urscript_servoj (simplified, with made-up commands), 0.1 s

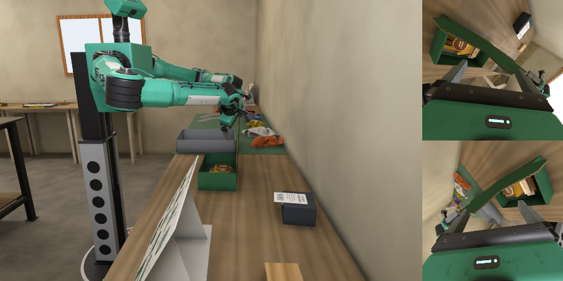R joints 75 63 -85 107 114 -49 60, 571 -209 299, 12 70 -70, -45 -59 -67, 110. L joints 72 43 -80 102 102 -52 73, 587 55 297, 4 -71 -70, 39 -64 67, 110. Torso joints 762. Base. Camera 553 -1357 569, -7 96 -28, 100 6 -2
right: servoj([1.3103, 1.0944, -1.4893, 1.8626, 1.9935, -0.8637, 1.0475])
right: rq_move(0)
left: servoj([1.2491, 0.7482, -1.3934, 1.7855, 1.7774, -0.9001, 1.2717])
left: rq_move(0)
set_torso([0.762])
set_base([0.000, 0.000, 0.0000])

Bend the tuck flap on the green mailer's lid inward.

right: servoj([1.2833, 1.0395, -1.5065, 1.8422, 1.9486, -0.8191, 1.0716])
left: servoj([1.2289, 0.7035, -1.4111, 1.7588, 1.7375, -0.8721, 1.2858])
set_base([0.000, 0.000, 0.0002])
